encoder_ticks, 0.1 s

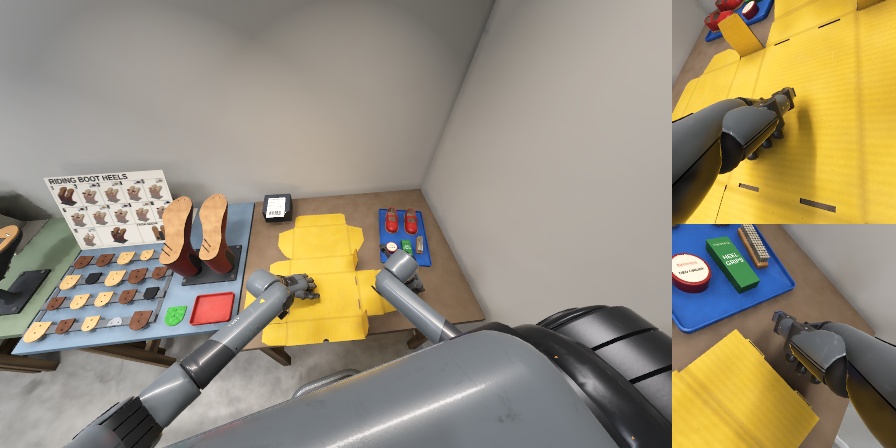R joints -16 24 -22 102 -3 -87 114, 357 -325 45, 0 28 -96, -2 -96 -28, 0, tips 67 95 79, 27 81 105, 6 82 111, -16 79 106. L joints 16 23 -57 84 34 -47 -16, 438 22 9, -5 14 -99, -41 90 15, 0, tips 67 -95 79, 27 -81 105, 6 -85 111, -16 -79 106. Torso joints 836. Base. Head -17 52. Camera 117 -23 805, 59 -18 -78, -30 -95 0
1864,2325,1800,3214,2017,1059,3345,0,67,95,79,27,81,105,6,82,111,-16,79,106,2231,2306,1404,3003,2431,1514,1864,0,67,-95,79,27,-81,105,6,-85,111,-16,-79,106,836,0,0,2048,1852,2636

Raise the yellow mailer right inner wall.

1892,2306,1764,3128,1980,1100,3383,0,67,95,79,27,81,105,6,84,111,-15,79,105,2243,2292,1394,2967,2438,1499,1864,0,67,-95,79,28,-81,105,6,-97,116,-16,-79,106,836,0,0,2048,1853,2635
